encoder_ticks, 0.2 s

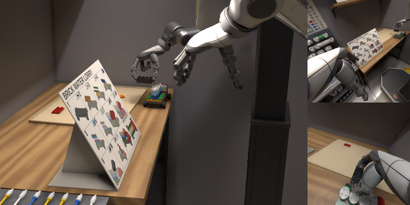R joints -19 57 -23 129 27 -40 48, 411 -316 122, -2 36 -93, 100 5 0, 57, tips 12 13 134, 26 87 135, 7 87 135, -11 47 60. L joints -56 20 83 136 117 -103 -27, 30 500 345, -7 -33 -94, -98 19 0, 104, tips 9 10 133, 25 -112 135, 6 -113 135, -11 -113 131. Torso joints 873. Base. Camera -87 1430 578, 24 -92 -30, -97 -26 2
1829,2692,1785,3513,2359,1597,2599,57,12,13,134,26,87,135,7,87,135,-11,47,60,1407,2272,2995,3590,3381,871,1742,104,9,10,133,25,-112,135,6,-113,135,-11,-113,131,873,0,0,2048

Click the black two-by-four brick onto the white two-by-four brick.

1750,2774,1832,3495,2425,1702,2569,42,16,53,124,24,65,131,6,67,130,-11,46,60,1407,2272,2994,3590,3380,871,1743,104,9,10,133,25,-112,135,6,-113,135,-11,-113,131,874,0,0,2048
